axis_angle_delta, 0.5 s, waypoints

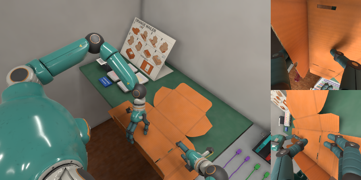R 499 -256 81, 27 71 -65, 21 -70 -68, 48, tips 0 -31 145, 12 40 147, -12 29 146. L 404 -64 34, -25 -37 -90, 95 6 -29, 84, tips 0 48 145, 12 -53 147, -12 -53 147. Base. Camera 84 -443 840, 43 57 -70, 81 -59 2

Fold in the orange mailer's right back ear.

right position: 6.0 -2.7 -4.0; rotation: -0.02 -0.61 0.79 15.8; gripper: 4.8; thumb: 0.0 -0.2 0.0; index: 0.0 -0.8 0.0; middle: 0.0 0.3 0.0
left position: -0.4 0.0 -1.0; rotation: 0.05 0.97 -0.22 2.3; gripper: 8.7; thumb: 0.0 0.2 0.1; index: 0.0 0.0 0.1; middle: 0.0 0.2 0.0
base: 0.0 0.0 0.0
